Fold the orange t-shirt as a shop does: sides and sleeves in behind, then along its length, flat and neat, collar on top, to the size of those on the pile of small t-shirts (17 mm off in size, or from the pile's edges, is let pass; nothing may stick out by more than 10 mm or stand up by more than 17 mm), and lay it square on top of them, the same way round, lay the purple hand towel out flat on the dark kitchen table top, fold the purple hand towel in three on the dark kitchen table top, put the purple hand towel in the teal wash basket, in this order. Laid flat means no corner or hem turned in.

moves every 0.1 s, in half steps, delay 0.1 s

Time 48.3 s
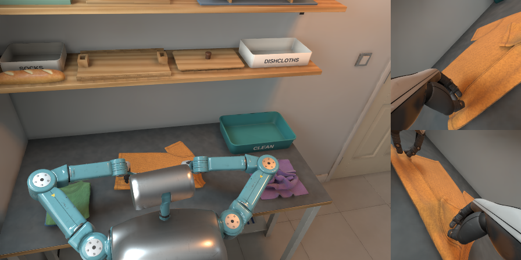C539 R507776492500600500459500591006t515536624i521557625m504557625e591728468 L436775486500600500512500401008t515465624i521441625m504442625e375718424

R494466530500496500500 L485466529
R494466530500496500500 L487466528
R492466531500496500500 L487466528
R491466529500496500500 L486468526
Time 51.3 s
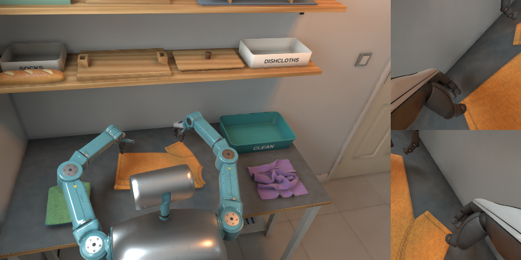C539 R494775561500600500439500579025t515527624i521567625m504567625e547736483 L422775534500600499512499401024t515473624i521434625m504433625e393727444

hold
L500500500
R502500499500500500500
R502504499 L500504500
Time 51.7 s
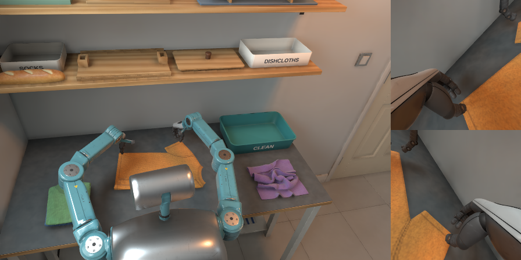C539 R494776562500600500439500579025t515527624i521567625m504567625e547736483 L422776535500600500512500401024t515473624i521434625m504433625e393727444

R500510500 L500510500
R500520500 L499520503
R498524501 L500526504
R500524500 L499526503
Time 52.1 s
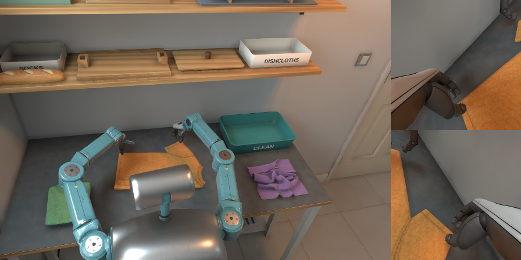C539 R494778562500600500439500579025t515527624i521567625m504567625e547737483 L421778535500600500512500401024t515473624i521434625m504433625e393728444

R500522500 L501522502
R500516500 L500514500
L500508500
hold
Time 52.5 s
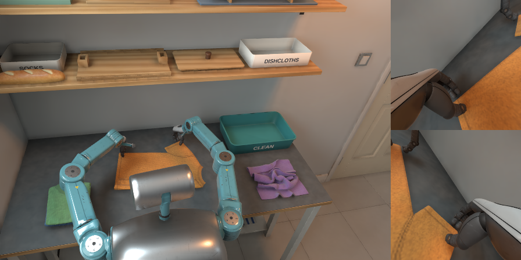C539 R494782562500600500439500579025t515527624i521567625m504567625e548739483 L421782535500600500512500401024t515473624i521434625m504433625e393731445

L500500500
hold
R500502500 L500500500
R500504500 L500504500
R500506500 L500506500
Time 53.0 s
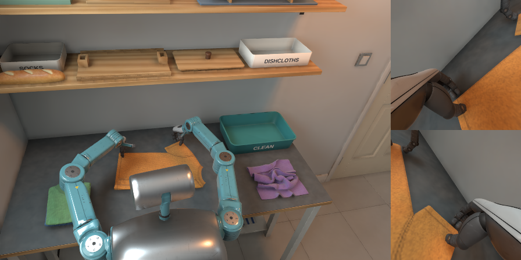C539 R494783562500600500439500579025t515527624i521567625m504567625e548740483 L421783535500600500512500401024t515473624i521434625m504433625e393731445

R500506500 L500506500
R500506500 L500506500
R500508500 L500508500
R500508500t500500501
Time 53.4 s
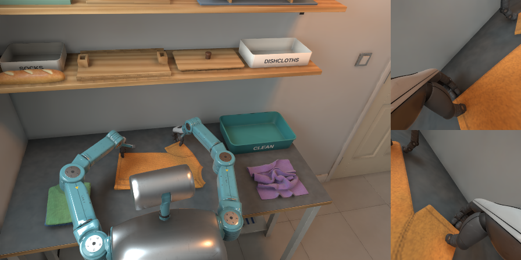C539 R494784562500600500439500579025t515527624i521567625m504567625e548740483 L421783535500600500512500401024t515473624i521434625m504433625e393731445

R501510502
R501510502
hold
L499510503t500501500
hold
Rt500499500 Lt501501501
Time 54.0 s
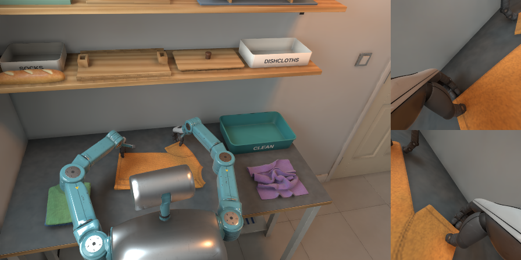C539 R494784562500600500439500579024t515528624i521567625m504567625e548740483 L421783535500600500512500401024t515473624i521434625m504433625e393732445

L500508500
Rt500498500
Lt501502500
R502510499t500504500i500496500m500495500 L500510500t500495500i500505500m500505500
R504508499 L499510498
R504508499i500496500m500495500 L499508496i500506500m500505500
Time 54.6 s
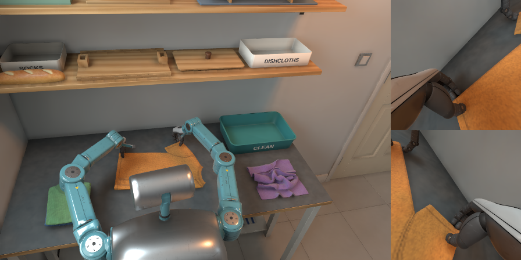C539 R495784561500600500439500579019t515530624i521564625m504563625e549740483 L422783535500600500512500401018t514471625i521437626m504437625e393731445

R504508499t500504500i500496500m500495500 L499508496t501494500i500506500m500505500
R505508496i500496500m500495500 L500508496t501494500i500506500m500505500
R505508496t500503500i500496500m500494500 L500508496t500494500i500506500m500505500
R505508496t500503500i500496500m500494499 L499508496t500494500i500506500m500505500
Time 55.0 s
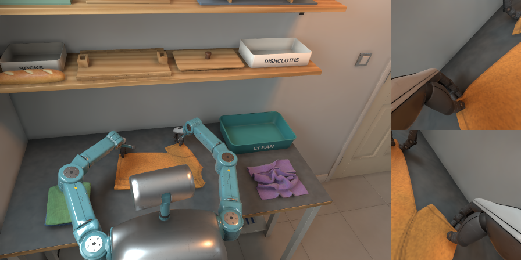C539 R495784561500600500439500579010t515534624i521560625m504558626e551740483 L422783534500600500512500401009t515466625i521443626m504442625e392731444

R505508496t500503500i500495500m500494499 L499508496t500493499i500507499m500505500
Rt500502501i500495500m500494500 L499508496t500492499i500508498m500506499
R502508499t500502501i500495500m500495500 Lm500506500
Rt500503501i500495500m500495500 Lt500497499i500502499m500505499
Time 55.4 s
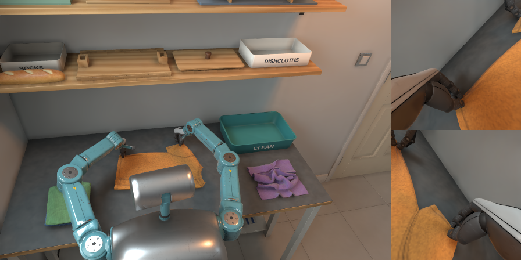C539 R496784560500600500439500579000t515538624i521555626m504551626e553740483 L422783533500600500512500401000t515462625i522448626m504448626e391731443

Rt500504500i500494499m500496499 L500510500t500496499i499503499m500501499
Rt500506500i500493499 Lt502483494i498511496m501505497
Rt500508498m501496498 Lt503470487i498520491m501509495
Rt502521492i498485494m501491496 Lt505462480i497526487m501512493
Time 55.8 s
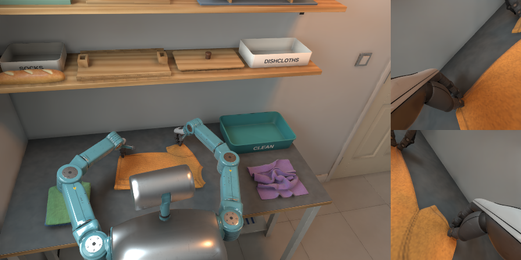C539 R496783560500600500439500579000t515539626i521552626m504550626e553740483 L422783533500600500512500401000t515461625i520448626m505450625e391731443

Rt504534483i497477489m502486493
Rt505537480i498475487m502486492 Lt505463481
hold
Rt505536481
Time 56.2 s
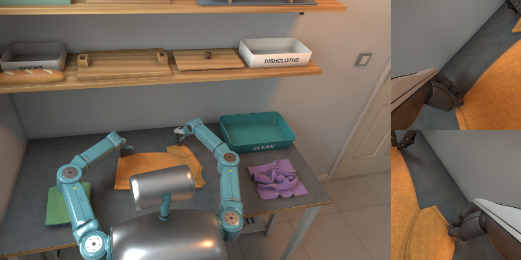C539 R496783560500600500439500579000t514541625i521549625m503547625e553740483 L422783533500600500512500401000t515459624i522449626m507450625e391731443

R501510502
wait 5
Rm503488493
hold
hold
R501510502
hold
R501500497500504500500 L498504501
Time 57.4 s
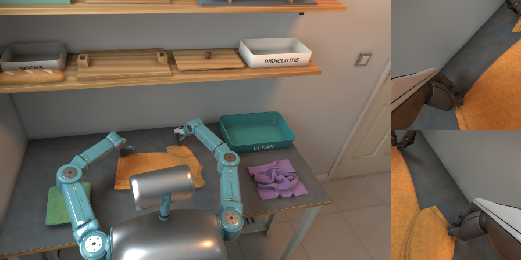C539 R496783560500600500439500579000t514541625i521549625m503547626e553740483 L422783533500600500512500401000t515459624i522449626m507450625e391731443

R502490493500510500500 L499500498
R502480489500514500500 L500496496
R500470483500514500500 L500492494500502500500
R501468480500516500500 L500488494i496524487
